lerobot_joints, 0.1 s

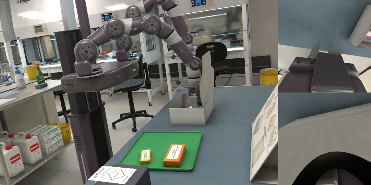R joints -33 61 19 66 0 34 32, 466 76 31, 0 0 -100, 1 -100 0, 79. L joints 19 27 24 108 0 20 -18, 390 301 134, 1 0 -100, 1 -100 0, 34. Torso joints 814. Base. Camera 802 -1218 461, -43 87 -23, 90 41 -14
{"right_j1.pos": -33.0, "right_j2.pos": 60.8, "right_j3.pos": 18.8, "right_j4.pos": 66.0, "right_j5.pos": 0.4, "right_j6.pos": 34.1, "right_j7.pos": 32.3, "right_grip.pos": 85, "left_j1.pos": 18.6, "left_j2.pos": 27.2, "left_j3.pos": 24.2, "left_j4.pos": 108.3, "left_j5.pos": -0.3, "left_j6.pos": 19.9, "left_j7.pos": -17.6, "left_grip.pos": 36, "t1.pos": 814.0, "forward.pos": 0.0, "left.pos": 0.0, "turn_left.pos": 0.0}

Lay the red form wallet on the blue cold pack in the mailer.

{"right_j1.pos": -32.9, "right_j2.pos": 61.0, "right_j3.pos": 18.8, "right_j4.pos": 65.9, "right_j5.pos": 0.4, "right_j6.pos": 34.0, "right_j7.pos": 32.3, "right_grip.pos": 81, "left_j1.pos": 18.6, "left_j2.pos": 27.3, "left_j3.pos": 24.1, "left_j4.pos": 108.1, "left_j5.pos": -0.1, "left_j6.pos": 20.1, "left_j7.pos": -17.8, "left_grip.pos": 36, "t1.pos": 813.7, "forward.pos": 0.0, "left.pos": 0.0, "turn_left.pos": 0.0}
